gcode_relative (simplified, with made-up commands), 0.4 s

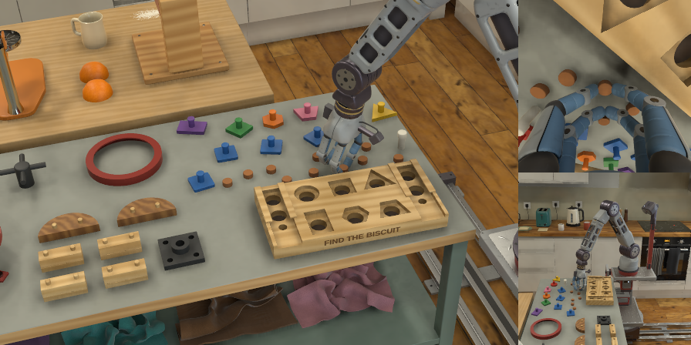R 590 -409 18, 11 -14 -98, 80 60 0, 16, tips 18 -15 146, 18 17 146, -18 7 143, -18 -6 143. Base. Camera 1068 931 1126, -17 -76 -62, -97 26 -5

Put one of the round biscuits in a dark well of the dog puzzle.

G91 G1 X1.3 Y3.2 Z18.4 A0.0 B0.0 C0.0 S0.8
